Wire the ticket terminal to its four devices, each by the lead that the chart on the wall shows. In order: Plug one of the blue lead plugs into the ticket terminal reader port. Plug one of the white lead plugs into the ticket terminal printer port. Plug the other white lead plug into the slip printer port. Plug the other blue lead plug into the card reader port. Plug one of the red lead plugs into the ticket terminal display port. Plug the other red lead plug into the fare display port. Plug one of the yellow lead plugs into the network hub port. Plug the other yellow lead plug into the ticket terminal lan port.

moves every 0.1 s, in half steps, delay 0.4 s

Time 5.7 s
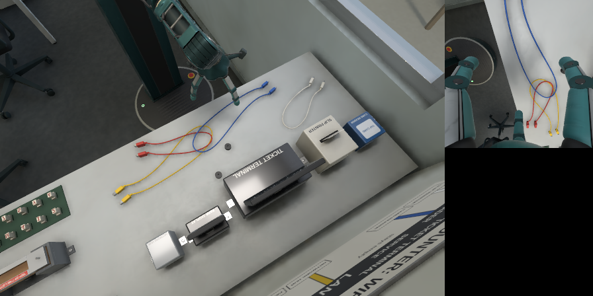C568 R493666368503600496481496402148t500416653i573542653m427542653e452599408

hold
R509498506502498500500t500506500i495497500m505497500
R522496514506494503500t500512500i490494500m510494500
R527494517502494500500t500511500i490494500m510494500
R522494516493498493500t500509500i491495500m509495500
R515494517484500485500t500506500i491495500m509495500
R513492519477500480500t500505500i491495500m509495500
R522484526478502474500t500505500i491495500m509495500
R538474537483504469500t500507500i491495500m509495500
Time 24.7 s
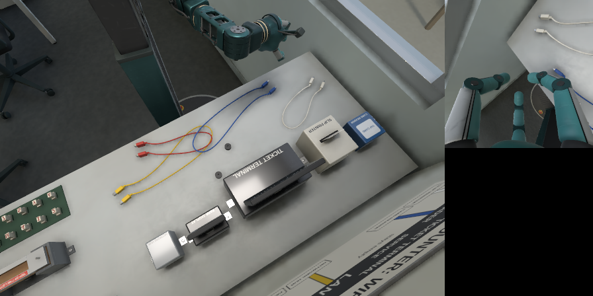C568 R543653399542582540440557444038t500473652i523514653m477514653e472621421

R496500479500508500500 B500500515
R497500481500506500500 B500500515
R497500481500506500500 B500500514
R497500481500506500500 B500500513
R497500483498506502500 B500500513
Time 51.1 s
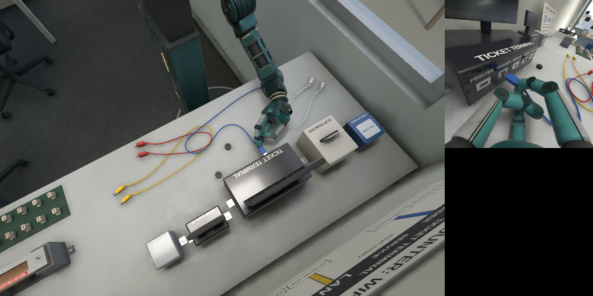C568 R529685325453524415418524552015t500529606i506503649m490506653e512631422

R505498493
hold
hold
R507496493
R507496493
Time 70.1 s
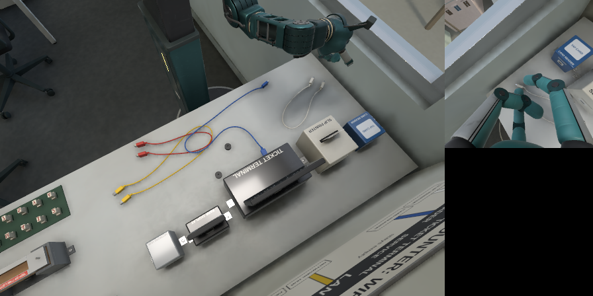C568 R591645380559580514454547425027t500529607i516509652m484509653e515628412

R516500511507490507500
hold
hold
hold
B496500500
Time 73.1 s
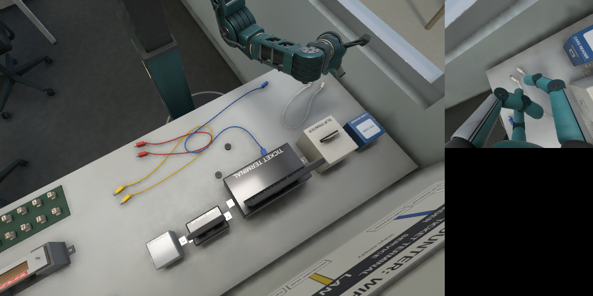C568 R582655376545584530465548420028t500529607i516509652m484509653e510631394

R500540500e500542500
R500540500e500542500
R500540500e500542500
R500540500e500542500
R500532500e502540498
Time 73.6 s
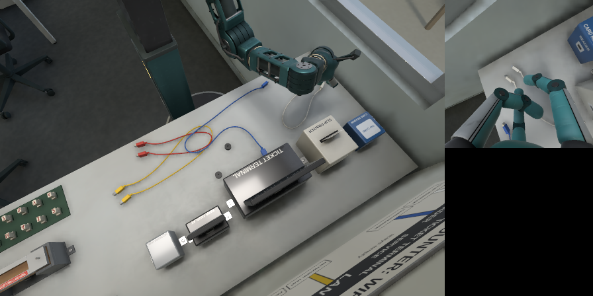C568 R582667376545584530464548420027t500529607i516509652m484509653e509642394

R500518500e502530498
hold
hold
hold
hold
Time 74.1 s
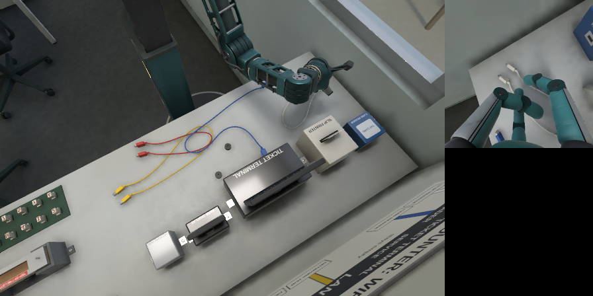C568 R582675376545584530464548420027t500529607i516509652m484509653e510653394

hold
hold
hold
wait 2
R507508505503498509500
R514516511505496517500
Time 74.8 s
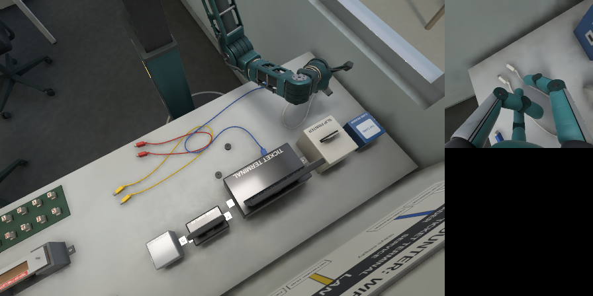C568 R582675375545584530465548420027t500529607i516509652m484509653e510653394

R520520514508494522500
R520522514510494524500
R518520511508496522500
R515514509505496519500
R509508506502498511500
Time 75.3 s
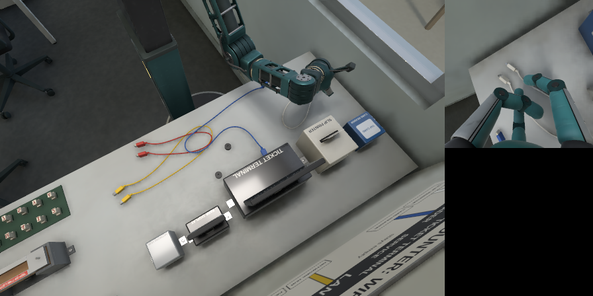C568 R583678377538586534462547420028t500529607i516509652m484509653e514650392

R503504505501500504500
R500502502
hold
hold
hold
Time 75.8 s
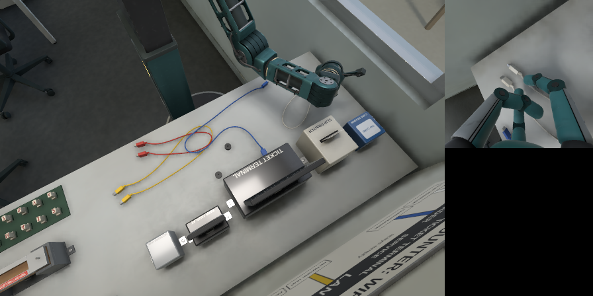C568 R587682380522589540457546422028t500529607i516509652m484509653e521646390

R505516509
R509532516500498502500
R511536518
R511532516
R508528514
R505520509
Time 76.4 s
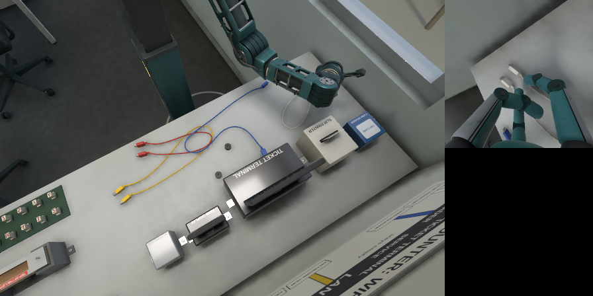C568 R587684381522589540457546422027t500529607i516509652m484509653e521646391

R501516504
R500512502
R500508500
Ri499500501
Ri500500502m499501502
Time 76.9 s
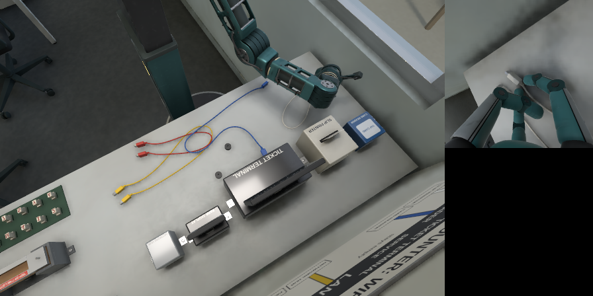C568 R589692384521589540458545422027t500529607i516509652m484509653e522647393

Ri500500503m498501503
Ri492495500m508495500
Ri485491492m515491492
Ri487493492m513492492
Ri492496495m508496495
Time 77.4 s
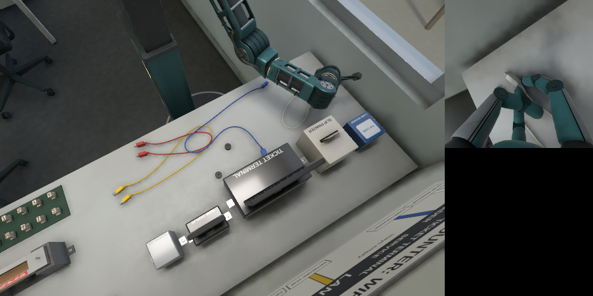C568 R590692384521589540458545421024t500529607i514508652m486508652e522646393

Ri492497496m507497497
Ri492497496m507497497
Rt500500498i492497496m506497497
Rt500500497i492497496
Ri492497496
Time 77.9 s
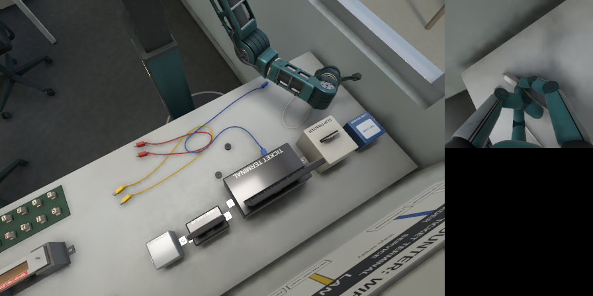C568 R590693384521589540458545422017t500529607i509505651m491505651e522647393

Ri492497496
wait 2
R500494500
R500486500
R500478500t500500503m507496496
R500474502m509495495
R500482502t500500499m510494494
Rm512493493
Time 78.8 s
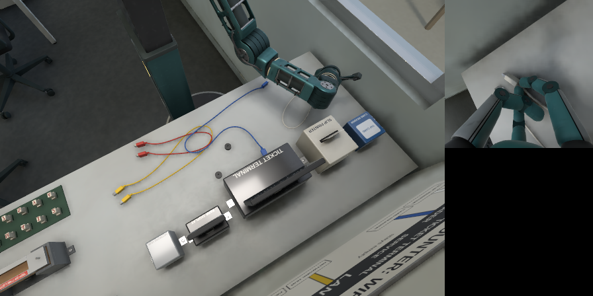C568 R590692384521589540457545422017t500529604i509505651m490506651e522647393

R500500500
Rm512493493
hold
hold
Rt500500502m506497499
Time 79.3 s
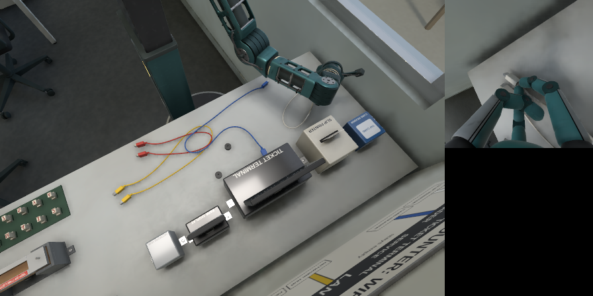C568 R590688385521589540458545422016t500529604i509505651m491505651e521647393

Rt500500503i484491489m510494498
Rm509495498
Rm512493495
Rt500500498m516491490
Rt500500497m517490489
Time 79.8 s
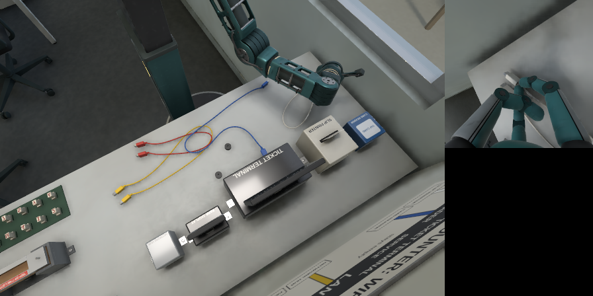C568 R590688385521589540458545422015t500529605i507504650m491505653e521647393

hold
hold
hold
R500486500498500498500
R498472500497500495500
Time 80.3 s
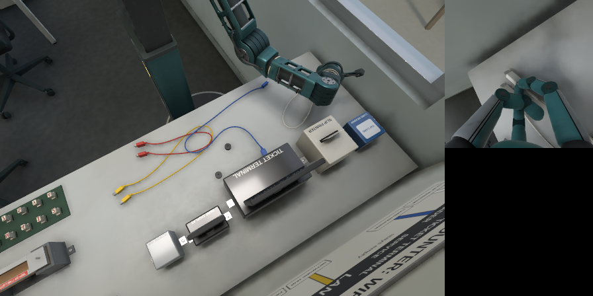C568 R590688385521589540458545422014t500529604i506504650m492505653e521647393

R496470501492500490500
R493474503485500483500
R491472503480504476500
R486468501480508474500
R479468502481510472500
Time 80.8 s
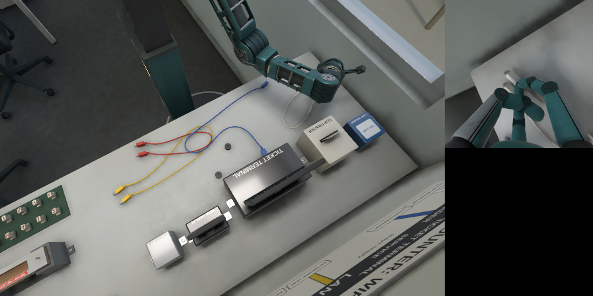C568 R589684384525590537459544420014t500529604i506504650m492504653e520648394

R477470502483512471500
R475474502487516471500
R474476499489520470500
R471478501491522470500
R469478501493522472500
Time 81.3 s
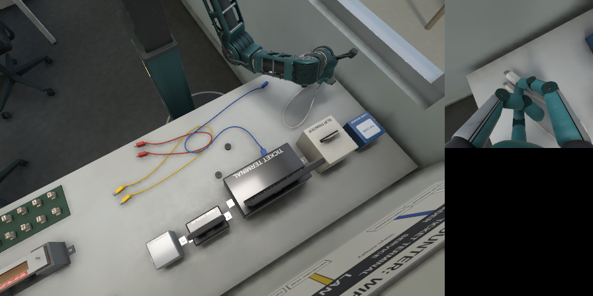C568 R586676384548586518463538415014t500529603i506504650m492504653e508657403

R470480499494524475500
R470484497494526475500
R468486496496528475500
R468486496498528475500
R466486496498530477500
